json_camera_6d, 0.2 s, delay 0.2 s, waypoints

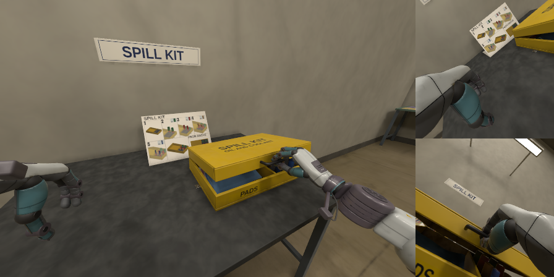R 283 94 576, -39 12 91, -20 -98 4, 0, tips 22 53 152, 30 67 153, 6 65 152. L -337 173 325, 0 93 38, 23 37 -90, 62, tips 21 -17 153, 30 -99 154, 6 -99 154. Base. Head -25 22. Camera 466, 0 -93 -38
{"right": {"position": [0.283, 0.094, 0.576], "rotation": [-0.901, 0.163, -0.402, -0.198, -0.979, 0.045], "gripper": 0.000, "thumb": [0.022, 0.053, 0.152], "index": [0.030, 0.067, 0.153], "middle": [0.006, 0.065, 0.152]}, "left": {"position": [-0.337, 0.173, 0.325], "rotation": [0.972, -0.087, 0.218, 0.234, 0.366, -0.900], "gripper": 0.062, "thumb": [0.021, -0.017, 0.153], "index": [0.030, -0.099, 0.154], "middle": [0.006, -0.099, 0.154]}, "base": [0.000, 0.000, 0.000], "head": [-0.437, 0.384]}

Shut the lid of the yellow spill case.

{"right": {"position": [0.288, 0.134, 0.582], "rotation": [-0.900, 0.160, -0.406, -0.194, -0.980, 0.044], "gripper": 0.000, "thumb": [0.023, 0.067, 0.147], "index": [0.029, 0.058, 0.150], "middle": [0.006, 0.063, 0.151]}, "left": {"position": [-0.337, 0.173, 0.324], "rotation": [0.973, -0.086, 0.216, 0.233, 0.369, -0.900], "gripper": 0.062, "thumb": [0.021, -0.017, 0.153], "index": [0.030, -0.098, 0.154], "middle": [0.006, -0.099, 0.154]}, "base": [0.000, 0.000, 0.000], "head": [-0.436, 0.384]}
